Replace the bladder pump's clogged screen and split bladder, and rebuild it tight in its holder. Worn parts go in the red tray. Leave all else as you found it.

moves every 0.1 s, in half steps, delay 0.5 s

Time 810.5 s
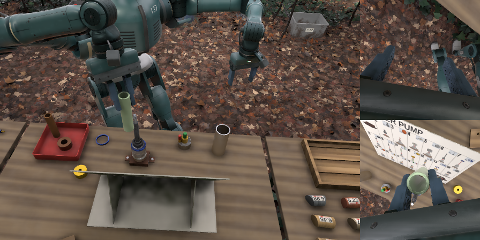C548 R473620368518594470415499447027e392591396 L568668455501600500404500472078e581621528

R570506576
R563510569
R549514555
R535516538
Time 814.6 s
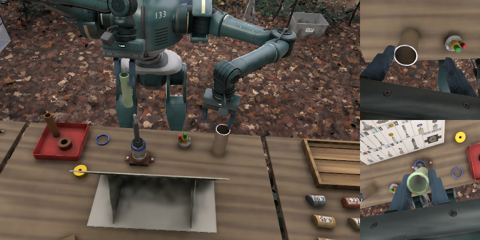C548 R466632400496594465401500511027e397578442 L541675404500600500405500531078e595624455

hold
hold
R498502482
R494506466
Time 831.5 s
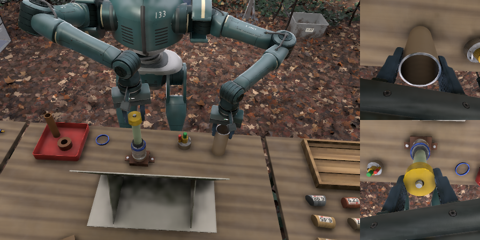C548 R469666397501600500400501490042e403596430 L548697409500600500402500521053e600631463

R500500500500504502500
hold
R500500500500500500500
hold
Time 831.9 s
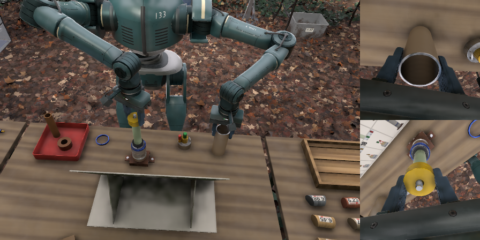C548 R469667397501600500420501560042e405591432 L548697409500600500402500521053e600631463

R500504500
R500510500500500500518
hold
hold
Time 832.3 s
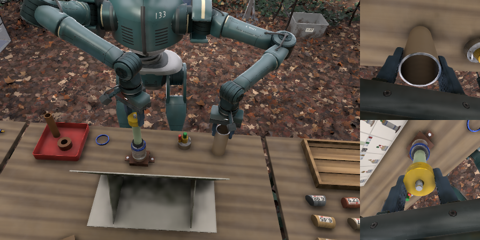C548 R469667397500600500423500563042e406591432 L548697409500600500402500521053e600631463

R500500500
R500496500500500500517 L500498500
R500474500 L500482500
R498448500 L498460498e500482498
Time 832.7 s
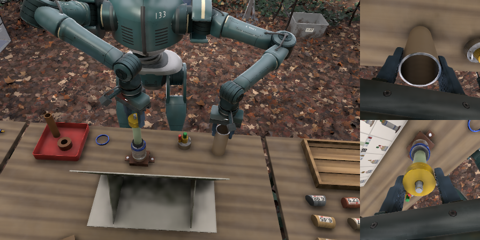C548 R469668397501600500423501563046e406591432 L548697409500600500402500521053e599631462

R487428506 L483434494
R472426515 L465414492
R445450531 L446408488
R421482544 L434412484
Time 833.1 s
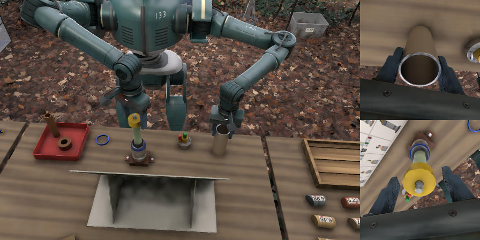C548 R469668397500600500423500563073e406591432 L548697409500600500402500521053e600631463

R409506549 L423420483
R409516549 L419424481
R409522549e417504546 L417428482e446462440
R413530547 L415430480e439460441
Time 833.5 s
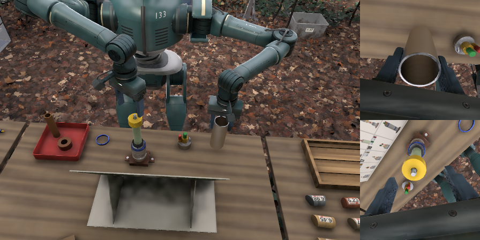C548 R465654399501600500423501563077e402585436 L543682408500600500402500521053e598627460

R422548542 L413432482e433462444
R434568536500500502500 L411434480e427460448
R455586526 L411436480
R474596515e474556485 L411434480
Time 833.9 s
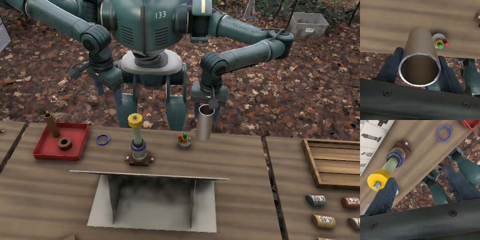C548 R449654409501600500423501563077e383583444 L529667405500600500402500521053e590621448

R489600505e486564469 L411434480e416450470
R496602502e494572464 L413436480e417442480
R500602500e502570466 L423444483e424452487
R500600500e501574472 L436452486e433466492
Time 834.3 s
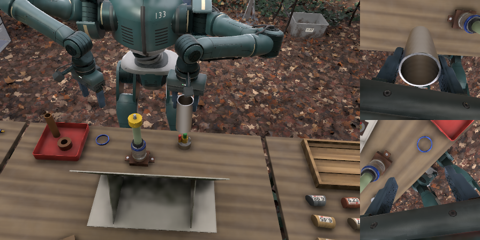C548 R430667419501600500423501563077e368588453 L508651400500600500402500521053e575613436

R500588500e503564477 L452464490e447468498
R502574500 L467472492e462468505
R502554500e505540487 L485484496e483480506
R500536500e496540497 Le496492502
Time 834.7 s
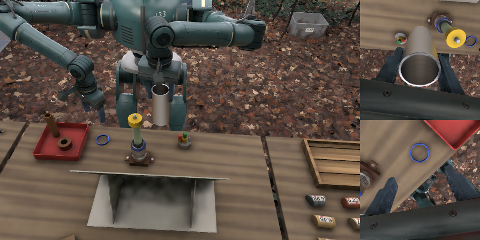C548 R428689420500600500422500563077e365601447 L489638397500600501402500521053e557602429

R500518500e494526501
L500498502
R500500500
hold
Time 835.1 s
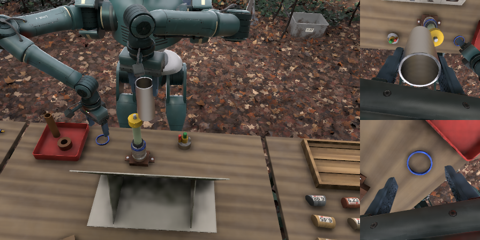C548 R428707420500600500422500563077e366614442 L479631395500600500402500522053e545595428

L498496500500498502500
L490498501503498508500
L482500504506500515500
L479506507506500519500
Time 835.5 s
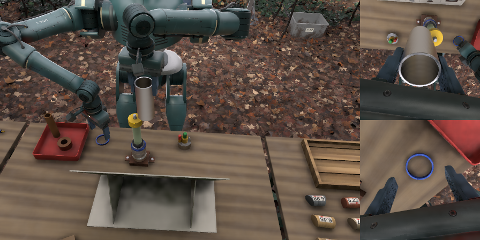C548 R428711420500600500422500563077e366620441 L480631395500600500402500522053e544594428

L481514508506500519500
L489520505504500516500
L498524502501500512500
L502518500
L500510502
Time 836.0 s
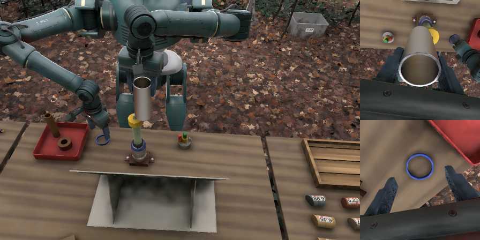C548 R428711420500600500422500563077e366620441 L478631395496600502402496521053e545596428

L496502502
L494500503
L492498501
L488498501500500498500
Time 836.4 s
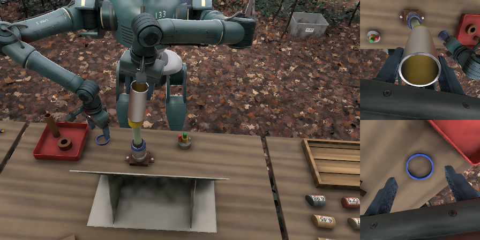C548 R428711420500600500422500563077e366620441 L475636396482598505404482521053e549601427

L484496504499500490500
L481496506496500482500
L478498505495500478500
L482502504495502478500
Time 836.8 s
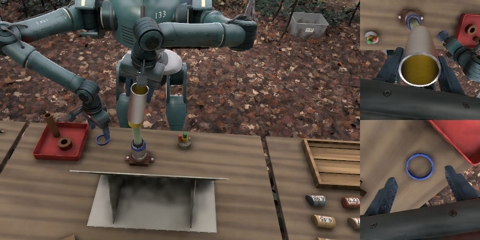C548 R428711420500600500422500563077e366620441 L474638396482598505404481521053e550602427

L492504503496500486500
L500506500
L504504500
hold
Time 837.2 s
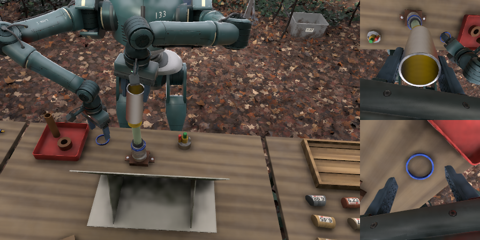C548 R428711420500600500422500563077e366620441 L472638397490599504403489521053e544600426

hold
hold
L500518500
L500542500
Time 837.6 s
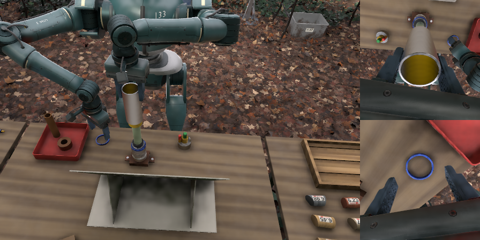C548 R428711420500600500422500563077e366620441 L469639397500600501402500521053e537598426

L500564500e507524493
L500576502e507530491
L500582502e507536489
L500578502e503536490
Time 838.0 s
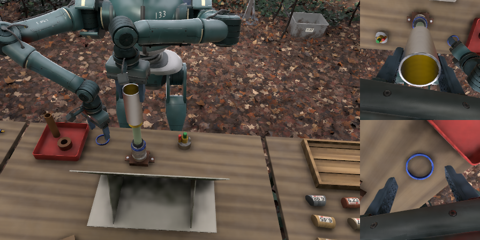C548 R428711420500600500422500563077e366620441 L470640397500600501402500521053e538598426

L500562502e503528494
L502542502
L502518502
L500504502
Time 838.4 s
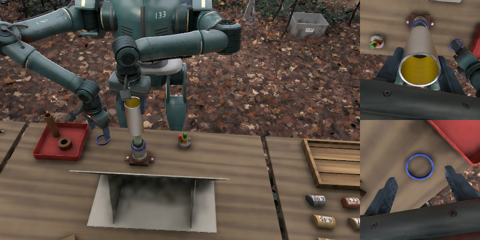C548 R428711420500600500422500563077e365620441 L470655397500600501402500521053e539603424

hold
hold
hold
R500516502500500500490 L500502500
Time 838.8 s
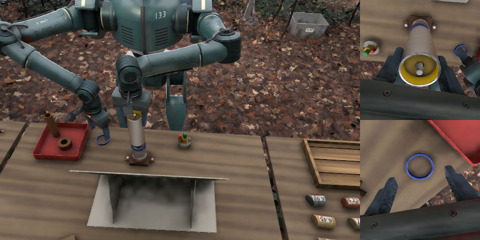C548 R428711420500600500422500563077e366620441 L470668397500600502402500521053e540610422

R502534502 L502510498500502498500
R502544502 L502512498
R502542500 L500510500500492500500
R502532500 L500506500500454500500
R500522500500502500483 L500502500500416500500
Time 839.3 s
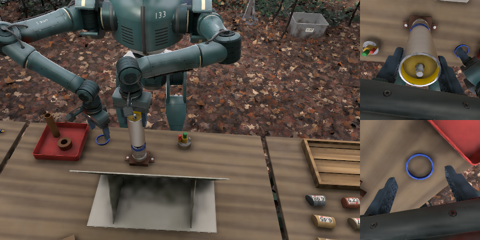C548 R428711420500600500422500563077e365620441 L470668397500600502402500521053e540610422

L500502500500396498500
R500502500 L500504500500400498500e498488502
L500500500500438500500
L500498500500478500500
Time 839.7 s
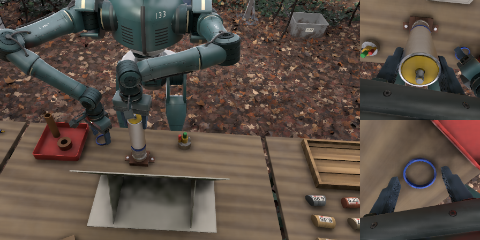C548 R429719420500600500422500563067e367625439 L470671397501600502402500519053e540612422

R500500502500500498496
hold
L500496500500500500500
R500500500
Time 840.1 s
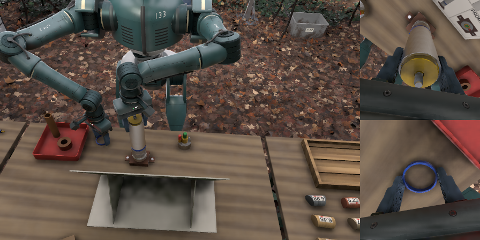C548 R428722420500600500423500564053e368627439 L470673397500600502412501453053e540611422

hold
hold
L500498500
L500502500500500500515
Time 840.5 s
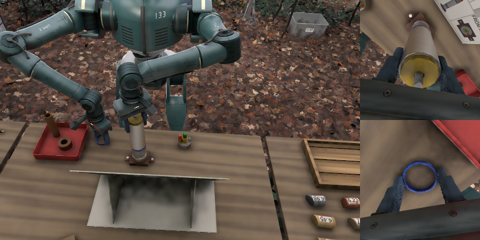C548 R429722420501600500423500564053e368627439 L470673397499600502417501444053e540610422

hold
L500500502
hold
R500498500 L500496500500500500510
R500484500 L500476500
R500464500e497474504 L500448500
R500438500 L500424500
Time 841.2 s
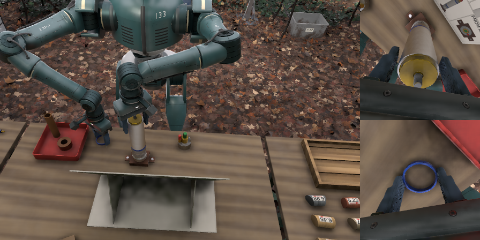C548 R429722420501600500423501564053e367627439 L470673397499600502417500444068e540610422

R500420500 L504412502
R500406500 L532426512
R498398500500498502500 L562450527e563470523
R500396500 L583480536e584482526
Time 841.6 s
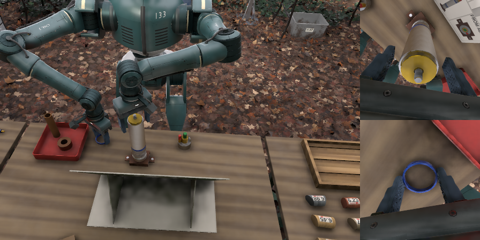C548 R429720420501600500423501564053e367626440 L470669397499600502417500444078e540609423

R502396500 L592502541
R506398497 L594520541
R511398495e502452516 L591530539
R519398488e515450506 L583546536
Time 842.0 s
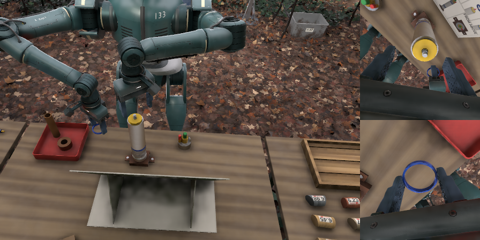C548 R428702420501600500423501564053e364617443 L474653399499600502417500444078e543602425

R528402483e526454497 L573564534500500498500
R543412475e540458483 L558580527
R556426467e555462473 L545590521
R571448457 L532594514
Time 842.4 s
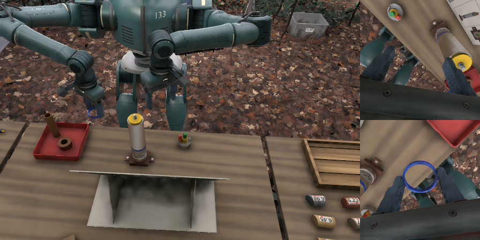C548 R429679420500600500423500563053e362607448 L494654407499600501417500444078e562601432

R583470452 L524596511
R589488449 L513586507e508534499
R587500449 L506572503e502526496
R577508455 L502554502498500500500e500520496
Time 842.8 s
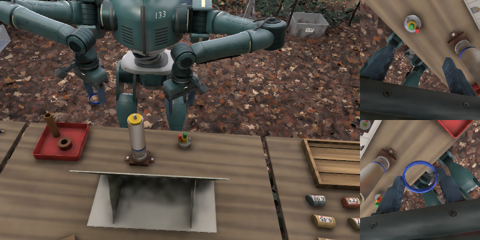C548 R435661416500600500423500563053e367597447 L507666413500600501417500444078e578608439

R564512462 L502538502
R545516472 L500518502
R526518483 L500504500
R511510493
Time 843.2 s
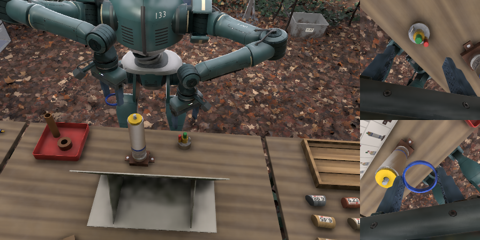C548 R455652405500600500423500563053e384592438 L512688415500600501417500444078e582617440

R504504498
hold
hold
R500506502495500493500 L502518500500500498490
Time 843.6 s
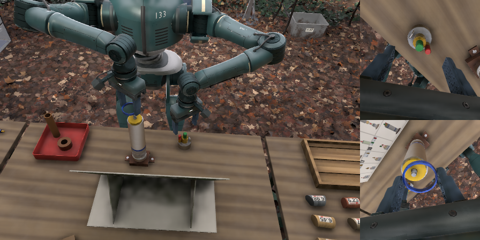C548 R467655398500600500423500563053e399594431 L513695416500600500417500444078e581620439

R502510504490500485500 L506538497
R502516502488500481500 L504552500
R502518502488500481500 L502558500
R500518500490500487500 L500560500
R500516500 L500558500
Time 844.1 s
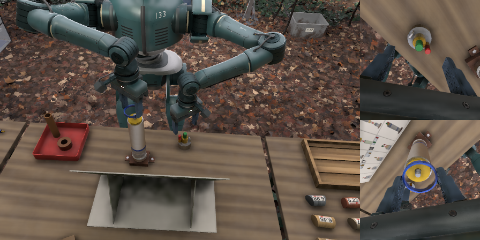C548 R468656397500600499423500563053e401595431 L513695416500600500417500444078e581620439

R500514500498500498500 L502556502
R500512500 L500550502
R502506498 L500536500
R505502495 L500524500500500500460
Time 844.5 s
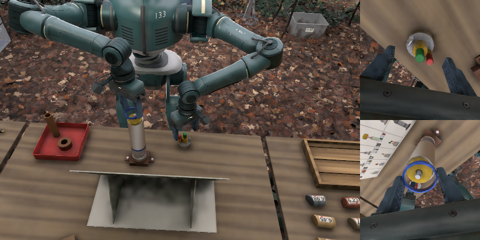C548 R468659398512599491423515563053e393597432 L514705415501600500417501444077e580625438

R509500493 L500512500500500500460
R507500493502500502500 L500502500500500500460
R506502497507500507500 L500500500500500500460e500492498
R504504500512500515500 L500500500500500500490
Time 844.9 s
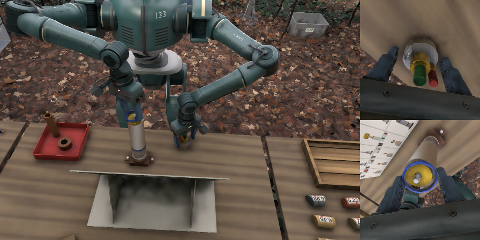C548 R468662398515598488424519562053e391598432 L514717415500600500417501444068e578632437

R502504500515500520500 L500500500500500500490
R500506500514500518500 L500500500500500500490
R496508502509500511500
R494510503
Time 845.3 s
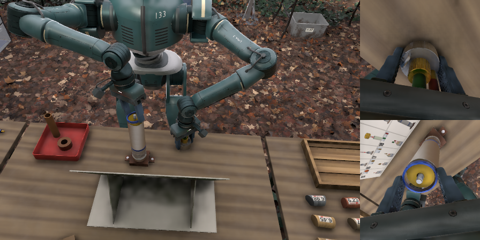C548 R470663396514598489424518562053e393598431 L514720415501600500417501444054e578633437

hold
hold
hold
hold
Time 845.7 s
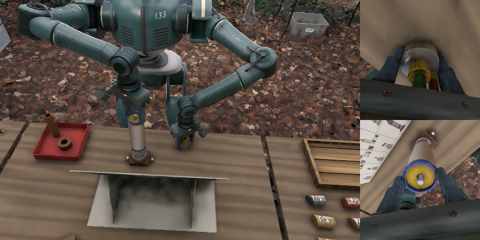C548 R470664396502600499423502563053e402599429 L514720415501600500417501444053e577633436

R500502500500500500514 L500496500500498500500
L500482500500488500500
L500462498498474500500
L498436498498446500500
L498416498500420500500
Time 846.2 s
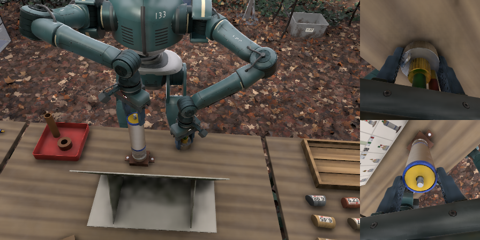C548 R469665397500600501423500563053e402599429 L514720415501600500417501444053e577633436

L500404498500408500500
R500496500 L500400498500404498500e511454511
R500474500 L498400500500404498500e507454509
R496452500 L496400498500406498500e503456508
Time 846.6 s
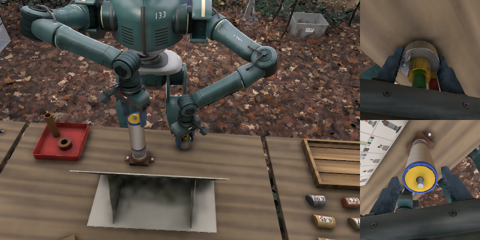C548 R469665397500600501423500563067e402599429 L514718415501600500421501439053e578631437

R479436507 L494400499500406500500e501456508
R457434511 L489398495500404500500e495452505
R430458518 L481402494500404498500e486450498
R408488523 L473404491500404498500e477450493
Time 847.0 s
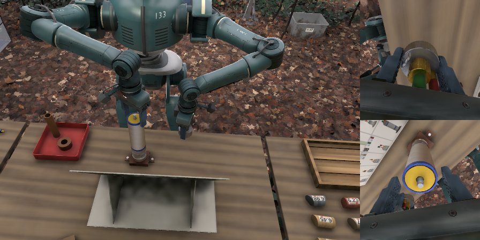C548 R469665397500600501423500563067e402599429 L514698415500600500476500403053e582624440

R398504524 L460410487500404498500e464446486
R398506524 L448418486500404498500e451448480
R400506524 L431434482498406498500e436448473
R400506526500500502500 L419452479498406498500e424452471
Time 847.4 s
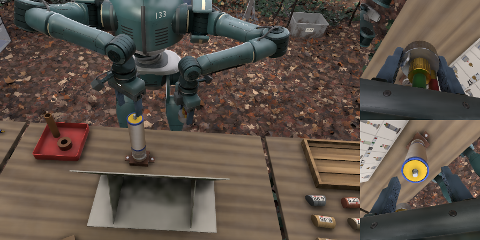C548 R465653398500600501423500563067e398594432 L512677415500600500545501411053e582614441

R400506526 L411472476500404500500e414460470
R400506524 L406488475500404500500e410468472
R408506523 L406496475500404498500e406474475
R420504520 L411500476498404498500e409478483
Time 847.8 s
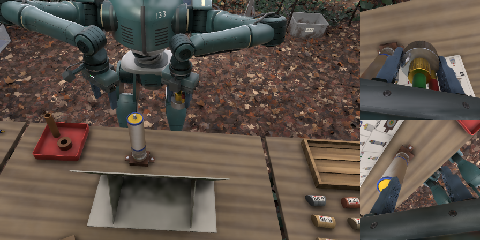C548 R447652402501600501423500563067e379594440 L506660413500600501589500454053e575603438

R435504516 L423504481498404500500e420484489
R453502514 L438508485498404500500e433486496
R475500507 L456510487498404500500e450486500
L473512493500412500500e466488502
